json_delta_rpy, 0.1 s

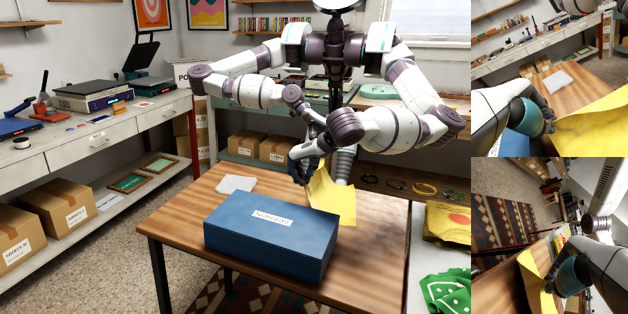R 497 63 948, 61 19 -77, -30 96 0, 0, tips 16 49 154, 26 62 154, 6 64 155. L 734 67 947, -18 1 -98, 1 100 0, 0, tips 21 -53 154, 32 -67 156, 6 -61 154. Base. Camera 1655 294 1456, -80 -42 -42, -45 89 -2

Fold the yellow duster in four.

{"right": {"position": {"x": 0.1, "y": -6.0, "z": -6.5}, "rotation": {"roll": 0.1, "pitch": 0.0, "yaw": 0.6}}, "left": {"position": {"x": 0.2, "y": -5.6, "z": -6.2}}}
